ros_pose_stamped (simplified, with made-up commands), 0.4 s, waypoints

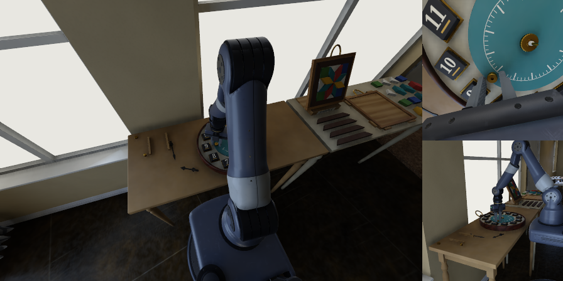R 452 -41 54, 0 1 -100, -50 -86 -1, 27. Base. Camera 10 131 734, 56 -18 -81, -30 -95 0
pose: {position: {x: 0.4520, y: -0.0407, z: 0.0537}, orientation: {x: -0.965, y: 0.261, z: 0.000, w: 0.003}}
gripper: {position: 0.0274}
base: {forward: 0.0000, left: 0.0000, turn_left: 0.000}

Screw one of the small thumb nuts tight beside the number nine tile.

pose: {position: {x: 0.4523, y: -0.0406, z: 0.0535}, orientation: {x: -0.986, y: 0.167, z: 0.000, w: 0.003}}
gripper: {position: 0.0004}
base: {forward: 0.0001, left: 0.0001, turn_left: 0.000}
